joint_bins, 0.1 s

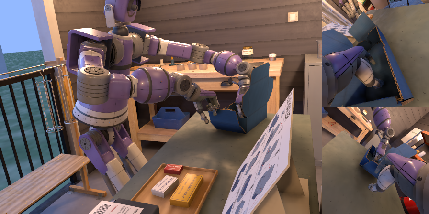R joints 92 58 -88 115 81 -30 -20, 466 -81 101, 24 17 -96, 29 93 24, 26, tips 15 19 125, 15 75 125, 7 44 74, -10 40 66. L joints 91 40 -86 68 116 -56 -85, 558 153 17, 18 -2 -98, 9 100 0, 38, tips 16 -10 124, 15 -83 125, 7 -43 74, -10 -41 66. Torso joints 468. Base. Camera 763 -1093 468, -43 86 -28, 90 41 -11

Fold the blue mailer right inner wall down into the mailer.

128 122 130 127 121 129 137 69 128 128 128 128 128 128 128 128 128 128 128 128 128 128 128 128 128 128 128 99 128 128 128 128 128 128 128 128 128 128 128 128 128 128 128 128
